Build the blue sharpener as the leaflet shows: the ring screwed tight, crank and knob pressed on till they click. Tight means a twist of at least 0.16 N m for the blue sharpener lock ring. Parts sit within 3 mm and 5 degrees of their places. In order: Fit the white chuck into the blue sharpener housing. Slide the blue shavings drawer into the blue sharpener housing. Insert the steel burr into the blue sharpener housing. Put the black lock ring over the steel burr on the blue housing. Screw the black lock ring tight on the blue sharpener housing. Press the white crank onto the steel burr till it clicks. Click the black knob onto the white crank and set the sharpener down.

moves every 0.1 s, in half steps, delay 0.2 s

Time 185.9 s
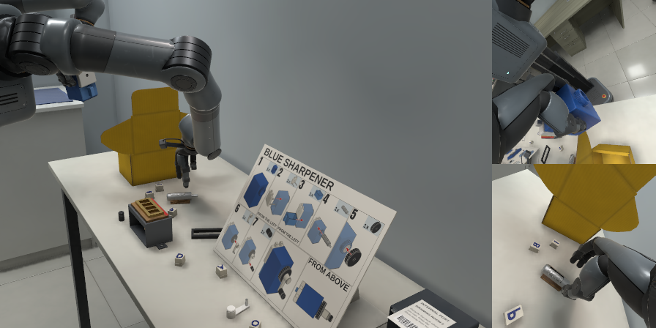C522 R461647580500600500477500597049t517514623i526579625m506580624r487541566e472544490 L375575606515598510555483582051t517485624i527418625m506418625r484417621e297529615

Lt506445475i498534491r496508499
Li498534491r496508499
Li498534491r496507499
Li498534491r496508499
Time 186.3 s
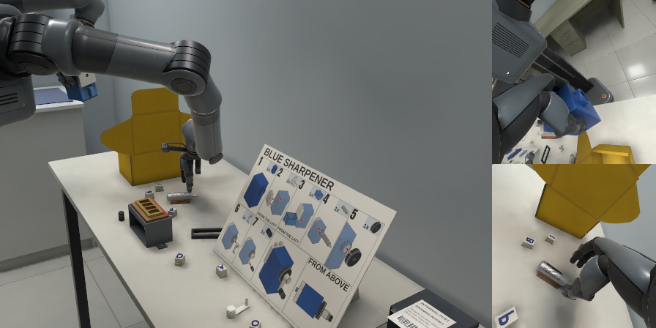C522 R462648581500600500480500598049t517514623i526579625m506580624r487541566e472545491 L375575605515598510555483582051t517485624i527418625m506418625r484418621e297529615

Li498534491r496508499
R498498501 Li498534491r496508500
Li498534491r496508500
Li498534491r496508500
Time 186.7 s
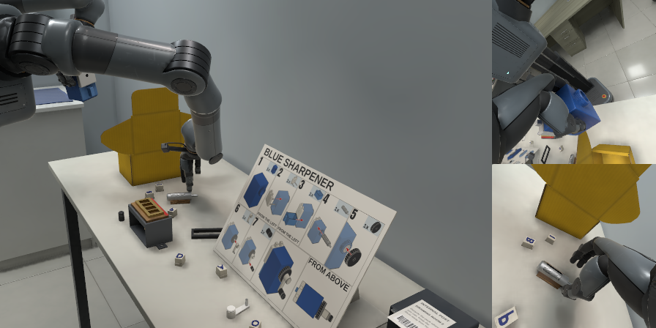C522 R462648581500600500480500598049t517514623i526579625m506580624r487541566e472544491 L375575605515598510555483582051t516485624i527418625m506418625r484417621e297529615

R500500500 Li498534491r496508499
Li498534491r496508499
Lt508445475i498534491r496508499
R499504498 Li498534491r496508499
R497510497 Li498534491r496508499
R497510495 Li498534491r496508499
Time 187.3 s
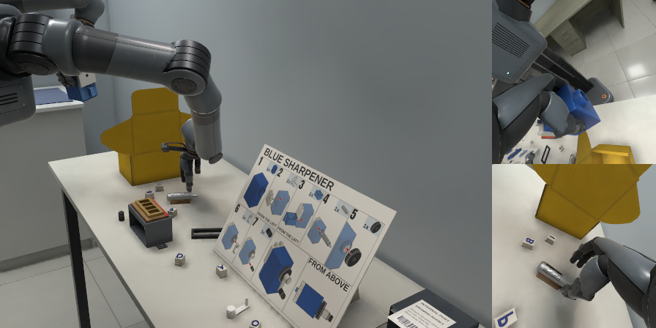C522 R462648581500600500480500598049t517514623i526579625m506580624r487541566e472545491 L375575605515598510555483582051t516485624i527418625m506417625r484417621e297529615

R499510496 Li498534491r496508499
R499510496 Li498534491r496508500
R497510497500502500500 Li498534491r496508500
R497510497 Li498534491r496508500
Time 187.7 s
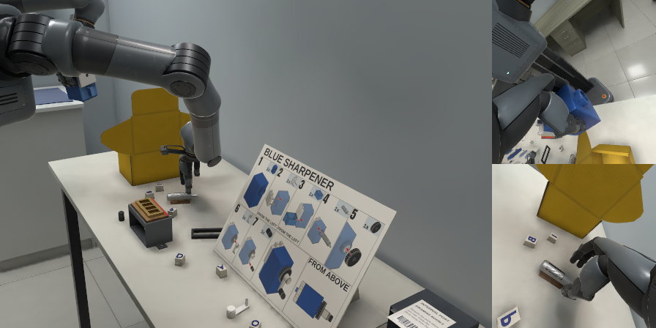C522 R461651581500600500479500598049t517514623i526579625m506580624r487541566e472547491 L375575605515598510555483582051t517485624i527418625m506418625r484417621e297529615

R497510495 Li498534491r496508499
R497510495 Li498534491r496508499
R499510498 Li498534491r496508499
R498510500 Li498534491r496508499
